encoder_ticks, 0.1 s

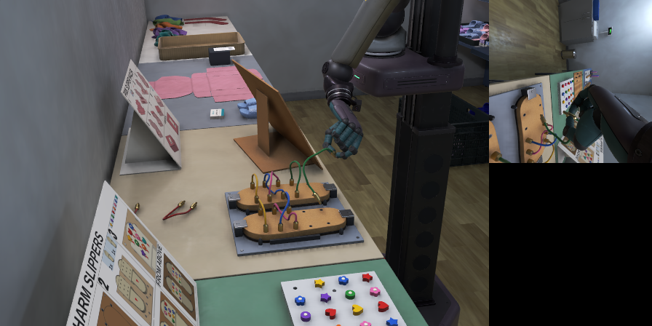R joints -81 55 -37 135 -35 -71 -29, 294 337 174, 58 33 -74, -50 87 0, 1, tips 17 35 106, 18 56 109, 6 45 62, -10 43 55, -22 42 51. Torso joints 826. Base. Camera 629 1441 689, -10 -90 -42, -99 13 -4
1125,2672,1627,3581,1653,1246,1723,1,17,35,106,18,56,109,6,45,62,-10,43,55,-22,42,51,826,0,0,2048

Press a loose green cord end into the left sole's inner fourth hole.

1125,2672,1627,3581,1653,1246,1723,0,18,42,102,20,48,104,6,45,62,-10,44,55,-22,42,51,826,0,0,2048
